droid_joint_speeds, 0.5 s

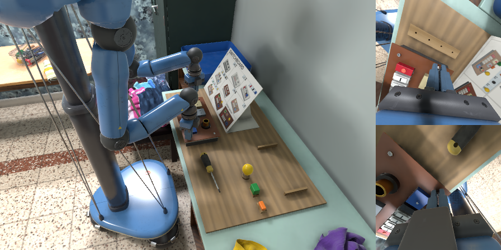R joints -22 -18 120 0 -102 57, 303 -125 867, 0 0 -100, -58 -82 0, 8. L joints -10 -3 110 0 -107 -64, 406 158 885, 0 0 -100, 96 28 0, 8. Torso joints 753. Base. Camera 111 -872 1681, 18 70 -69, 97 -24 0

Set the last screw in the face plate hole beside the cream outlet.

[0.00, 0.00, 0.00, 0.00, 0.00, 0.00, 0.95, -0.07, 0.14, -0.18, 0.01, 0.04, 0.39, 0.95, 0.000, 0.000, 0.000, 0.000]
